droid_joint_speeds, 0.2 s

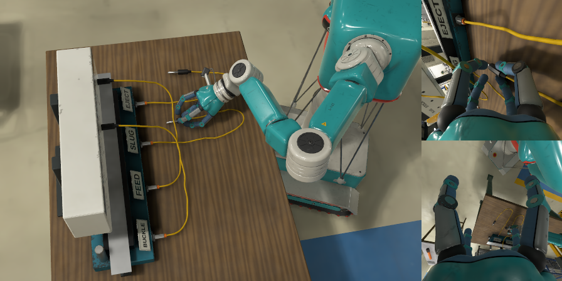R joints 132 28 -54 78 127 -115 6, 290 12 337, 0 0 -100, 0 100 0, 126, tips 0 -73 123, 72 0 123, 0 72 123, -72 0 123. L joints 51 91 -53 134 -144 80 -39, 475 437 21, 67 38 -64, -5 -83 -55, 23, tips 0 18 123, 19 0 123, 0 -19 123, -19 0 124. Torso joints 324. Camera 293 1124 1131, 7 -50 -87, -97 -24 6

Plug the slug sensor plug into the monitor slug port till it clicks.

[0.00, 0.00, 0.00, 0.00, 0.00, 0.00, 0.00, 0.00, 0.000, 0.000, 0.000, 0.000, 0.000, 0.000, 0.000, 0.000, 0.000, 0.000, 0.000, 0.000, -0.02, -0.02, -0.01, 0.00, -0.04, 0.01, 0.02, 1.00, 0.000, -0.103, -0.078, -0.137, 0.000, -0.119, 0.000, 0.137, -0.119, 0.138, 0.000, -0.123, 0.000]
